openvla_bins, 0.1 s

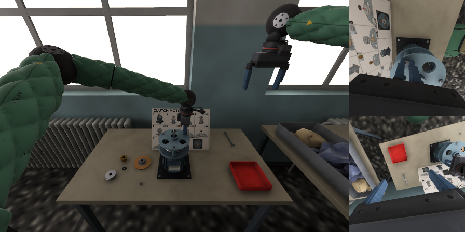R 342 -119 521, 0 86 51, -100 0 0, 110. L 63 91 757, 0 86 51, -18 50 -85, 12. Base. Head 0 30. Camera 704, 0 -86 -51

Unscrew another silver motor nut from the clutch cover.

128 128 128 128 128 128 255 128 128 128 127 128 126 63 128 128 128 128 128
